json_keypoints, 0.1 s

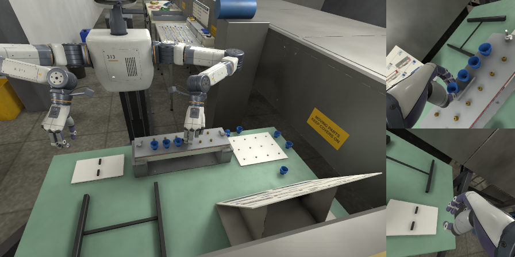R 486 -207 165, -1 1 -100, 92 -38 -1, 26, tips 15 27 125, 24 67 125, 6 68 125, -10 40 66, -21 39 60. L 536 244 146, 1 0 -100, -94 34 -1, 20, tips 13 -29 124, 24 -65 125, 7 -65 125, -10 -43 56, -22 -42 51. Base. Camera 1084 97 690, -73 21 -65, 24 97 5
{"right": {"points": [486.8, -208.2, 285.4, 464.4, -198.6, 165.7, 506.9, -216.1, 165.1], "thumb": [15.3, 26.6, 124.6], "index": [23.5, 67.3, 125.2], "middle": [6.3, 67.9, 125.1], "ring": [-9.9, 40.1, 65.6], "little": [-21.4, 39.3, 59.7]}, "left": {"points": [535.5, 244.1, 265.7, 517.3, 251.3, 145.6, 555.3, 237.5, 145.8], "thumb": [13.5, -29.4, 123.6], "index": [24.0, -64.9, 124.9], "middle": [7.0, -64.9, 124.6], "ring": [-10.3, -42.7, 56.1], "little": [-22.1, -41.9, 50.9]}, "base": [0.0, 0.0, 0.000]}

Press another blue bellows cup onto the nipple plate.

{"right": {"points": [486.7, -208.2, 285.6, 464.2, -198.6, 165.9, 507.0, -216.2, 165.3], "thumb": [15.2, 26.0, 123.8], "index": [23.9, 66.8, 125.4], "middle": [5.8, 67.9, 125.4], "ring": [-10.0, 40.9, 65.2], "little": [-21.2, 39.5, 60.1]}, "left": {"points": [535.5, 244.0, 264.5, 524.3, 248.6, 144.5, 548.2, 240.0, 144.6], "thumb": [18.1, -63.2, 109.2], "index": [20.8, -46.1, 117.8], "middle": [6.0, -49.4, 118.1], "ring": [-10.6, -42.2, 55.9], "little": [-21.7, -41.9, 50.8]}, "base": [-0.1, 0.0, 0.000]}
